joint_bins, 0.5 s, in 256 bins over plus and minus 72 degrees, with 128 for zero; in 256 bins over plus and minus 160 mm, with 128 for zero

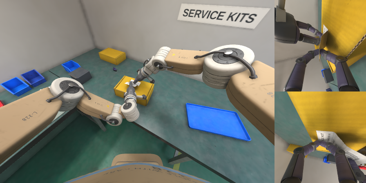R joints 96 -3 -116 51 -35 8 4, 603 12 889, 43 41 -80, -83 52 -18, 0, tips 0 -7 145, 0 5 144. L joints 78 -2 -131 89 60 -95 66, 530 42 915, 96 5 -26, -26 8 -96, 0, tips 0 5 145, 0 -6 146. Torso joints 463. Base. Head 0 48. Camera 103 0 1330, 67 0 -75, 0 -100 0

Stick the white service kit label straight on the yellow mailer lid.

128 128 128 128 128 128 128 1 128 128 128 128 128 128 128 128 128 128 128 128 128 0 128 141 134 128 108 137 128 128 128 128 128 128
